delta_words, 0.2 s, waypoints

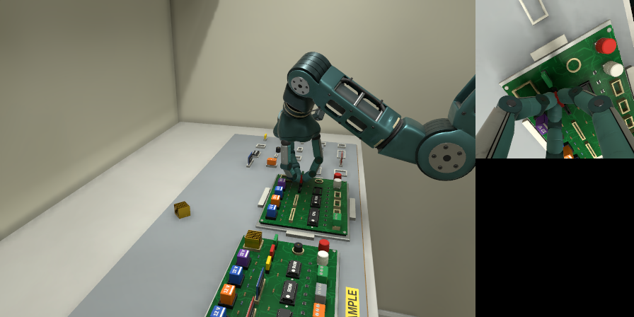R 136 343 724, 10 99 -3, 27 -5 -96, 0, tips 0 -5 149, 11 6 152, -6 3 149. Base. Camera 388, 0 38 92, 100 0 0

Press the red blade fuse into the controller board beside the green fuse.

R right 4 down 19 near 3 tipnear 1 tipright 1 open 36t500524481i462478464m531483470 B500500500
